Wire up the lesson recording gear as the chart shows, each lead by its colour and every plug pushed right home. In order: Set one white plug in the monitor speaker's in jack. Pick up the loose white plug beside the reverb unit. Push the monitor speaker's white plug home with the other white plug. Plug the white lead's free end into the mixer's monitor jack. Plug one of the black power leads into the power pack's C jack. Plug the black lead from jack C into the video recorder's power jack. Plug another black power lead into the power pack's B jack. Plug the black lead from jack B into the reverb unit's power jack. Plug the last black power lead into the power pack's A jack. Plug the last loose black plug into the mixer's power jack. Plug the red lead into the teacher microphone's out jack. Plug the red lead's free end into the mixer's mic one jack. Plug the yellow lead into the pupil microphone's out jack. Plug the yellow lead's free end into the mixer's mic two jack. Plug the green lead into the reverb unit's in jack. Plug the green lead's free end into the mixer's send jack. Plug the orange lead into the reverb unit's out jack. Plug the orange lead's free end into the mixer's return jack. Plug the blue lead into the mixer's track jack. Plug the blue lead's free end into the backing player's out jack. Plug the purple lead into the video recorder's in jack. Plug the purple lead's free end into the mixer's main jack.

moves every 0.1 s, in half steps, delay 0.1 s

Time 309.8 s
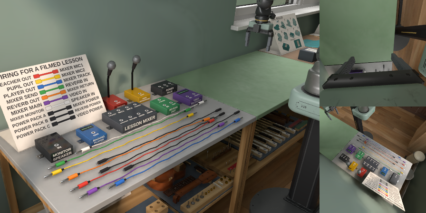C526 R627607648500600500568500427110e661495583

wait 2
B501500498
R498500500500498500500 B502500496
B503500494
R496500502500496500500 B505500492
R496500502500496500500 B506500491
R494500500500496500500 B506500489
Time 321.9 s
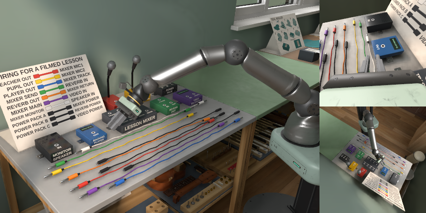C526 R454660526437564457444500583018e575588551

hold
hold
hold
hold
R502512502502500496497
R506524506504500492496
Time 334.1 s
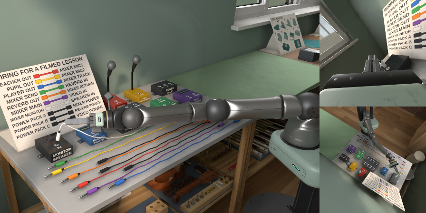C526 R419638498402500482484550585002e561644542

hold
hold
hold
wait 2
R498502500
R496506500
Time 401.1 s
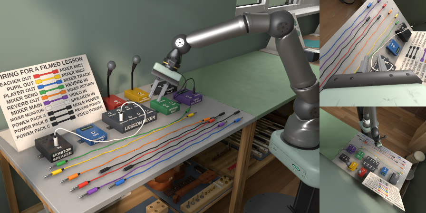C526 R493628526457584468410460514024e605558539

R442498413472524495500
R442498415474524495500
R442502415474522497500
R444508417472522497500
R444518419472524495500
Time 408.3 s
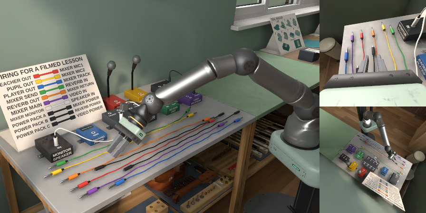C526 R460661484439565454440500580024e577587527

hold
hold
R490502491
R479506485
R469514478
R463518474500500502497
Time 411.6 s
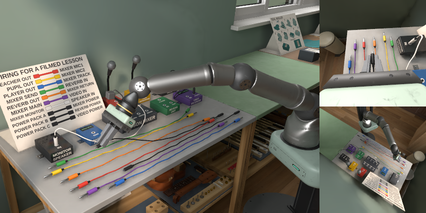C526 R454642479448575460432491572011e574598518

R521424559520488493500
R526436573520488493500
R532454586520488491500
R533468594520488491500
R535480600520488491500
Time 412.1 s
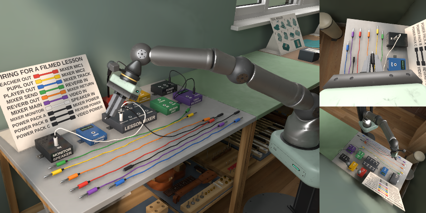C526 R461626500457586471423483562011e575592526

R537492602520488491500
R537498602520488491500
R537500602522488491500
R537502602522488493500
R537502604520488493500
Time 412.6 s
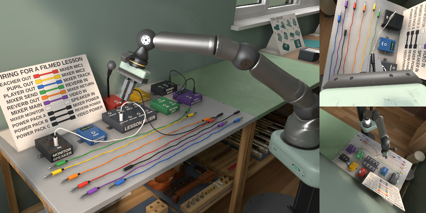C526 R471625529466593484415477548011e580581533

R537502604520488491500
R535502604522490491500
R537500602522490491500
R537500604520488491500
R535500604520488491500
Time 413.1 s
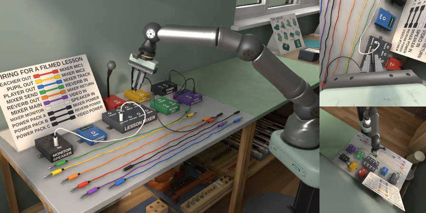C526 R480626558475597500409476533011e584576539

R535500604520488493500
R537500604520488493500
R537500604522490491500
R535500602522488491500
R535500604520488491500
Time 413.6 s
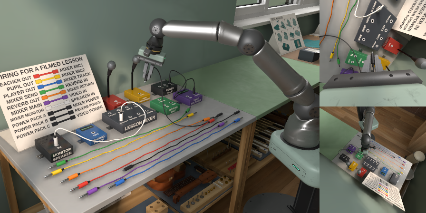C526 R490626587481597517404478518011e586573546

R535498604520488493500
R535498604522488493500
R535498604522490493500e503500516
R535498604520490493500e501502518
R535500602520488491500
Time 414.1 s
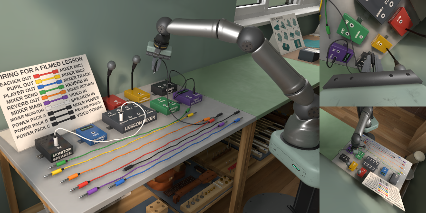C526 R499625616484593534402482503011e588572552

R535498604522488491500
R535500604522488493500
R535504600520488493500
R531518594520488493500
R526536583520488493500
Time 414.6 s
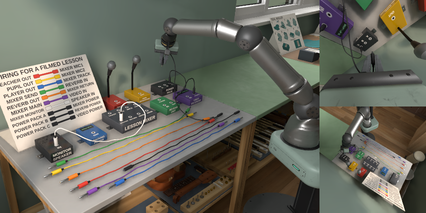C526 R508626641486586548401489490011e588573558

R521560563522490491500
R512580541520490493500
R503590518516490495500
R504588508514492495500
R500568502
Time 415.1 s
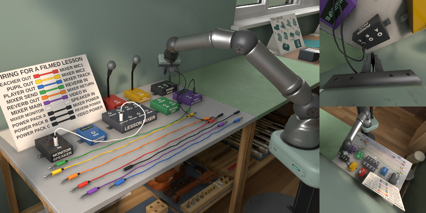C526 R512648654486577563402500478011e583579557

R498544500
R502520500500500500500
hold
hold
hold
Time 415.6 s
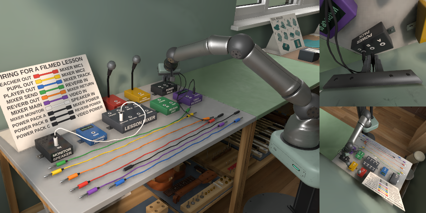C526 R512654654486576563403500478011e581581557

hold
hold
R500502500
R500506500
R500510500
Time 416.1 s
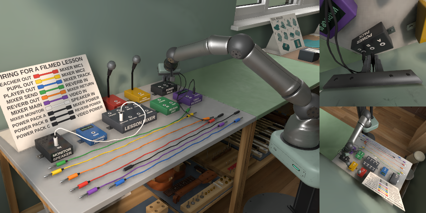C526 R512654654486576563402500478011e581581557

R500512500
R500512500
R500512500
R500510500
R500512500
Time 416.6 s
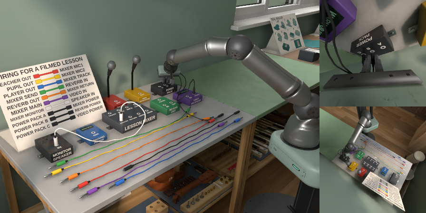C526 R512657654486576563402500478011e580582557

R500514500
R500516500
R500520500
R500522500
R500526500
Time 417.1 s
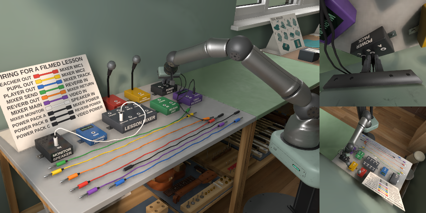C526 R512659654485575564403500478011e579583556

R500524500
R500528500
R500532500
R500536500
R500538500
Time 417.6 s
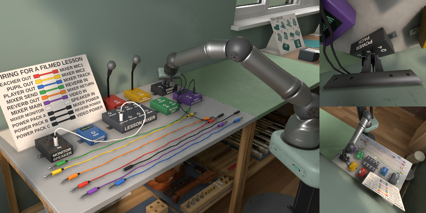C526 R512659654485574565403499478011e579584555

R498502502498500498500
R500502500496500498500
hold
hold
hold
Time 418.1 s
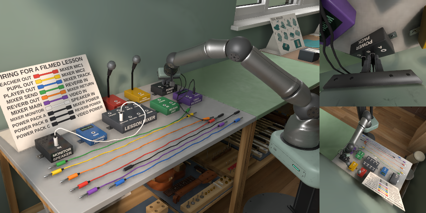C526 R512659654485575565403500478011e579583556

hold
R500502500498500500513
hold
R500502498498500498500
R500500498
R500498498
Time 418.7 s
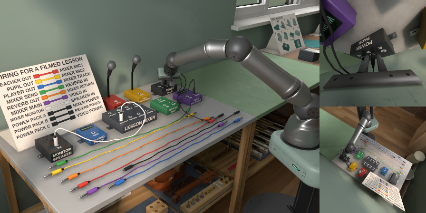C526 R512660654486576564403500478024e579583556

R502490494
R505478484
R505462476
R505454472
R505454476
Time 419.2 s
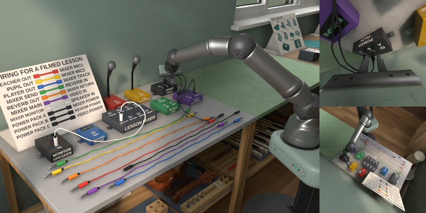C526 R513652649485576564403500477024e583578552

R505466484
R500482492
hold
hold
R502492500
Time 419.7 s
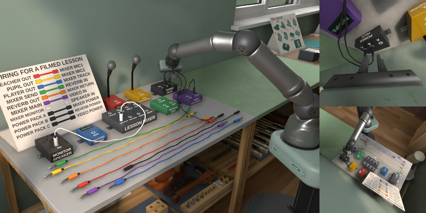C526 R513647647486576564403501478024e584576551

R502482500498498500500
R500466498498494494500
R502456496497490488500
R505450490495484482500
R511450487493480478500
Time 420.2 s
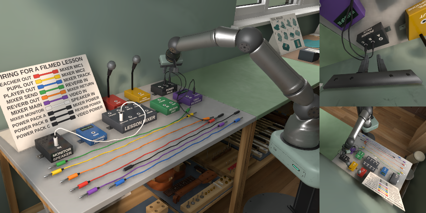C526 R514638646487579561405508470024e588572553

R517456477491478476500
R524464467491476474500
R530478460491476474500
R532488454493478474500
R535494452493478474500
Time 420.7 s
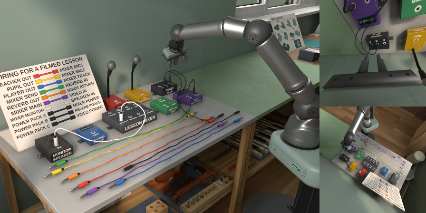C526 R521629637495585553418527449024e596565553

R535500450491476474500
R535502452491476474500
R535500450491478474500
R537500450491478474500
R537500452491478474500
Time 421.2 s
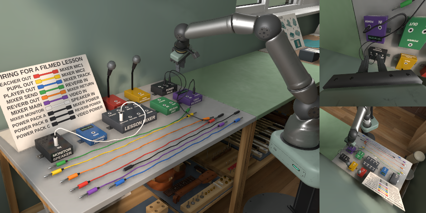C526 R531629623506588547441540430024e603559549

R537502452491476474500
R537502452491476474500
R537500450491478474500
R535500452491478474500
R537498452491476474500
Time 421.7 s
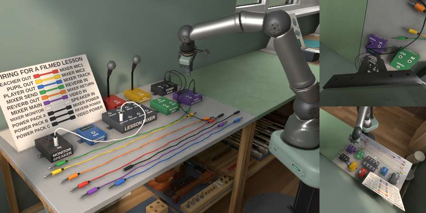C526 R541629609518589542470546417024e609555546

R539498452493476474500
R537500452493478474500
R535500452491478472500
R534500454491478472500
R537500452491476474500
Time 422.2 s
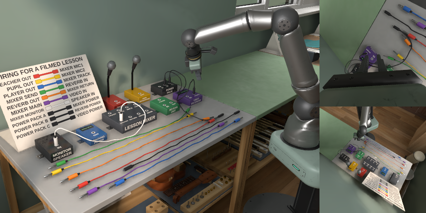C526 R551629596531585542501544410024e615552543

R536504454491476474500
R534506454491478474500
R534512456493478474500
R534520458493476474500
R530526460491476474500
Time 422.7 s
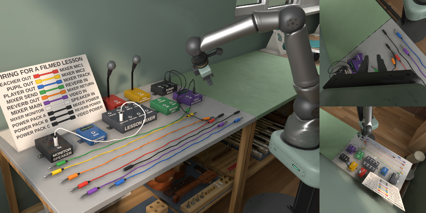C526 R561631585541580544529535411024e618551540

R528532465491478474500
R524540469491478474500
R519546477491478474500
R515550483491478474500
R511552489493476474500
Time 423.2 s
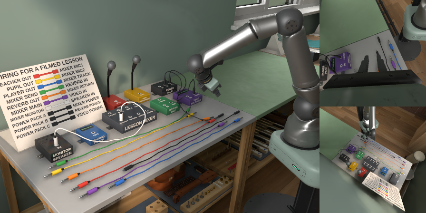C526 R568643577551571549557515419024e613553537

R506552492493478476500
R504554496493482480500
R502554500495486486500
R502550500496492492500
R500538500498496496500
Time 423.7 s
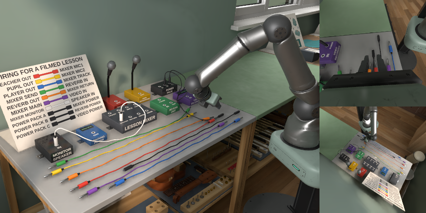C526 R569658576555564554570500429024e603559535

R500524500
R500512500
hold
hold
hold
hold
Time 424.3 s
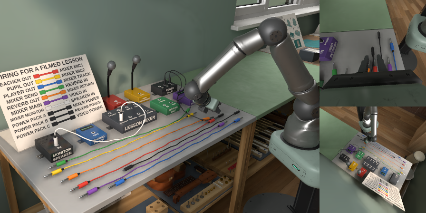C526 R569661576555564554571500429024e601561535

R508502508
R517506517
R525510525
R530516530
R527522527
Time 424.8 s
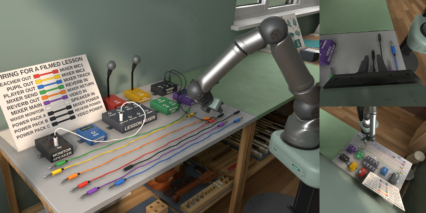C526 R574663581555564554571500429024e602560536

R519526521
R511526511
R506522504
R504518502
R502512502
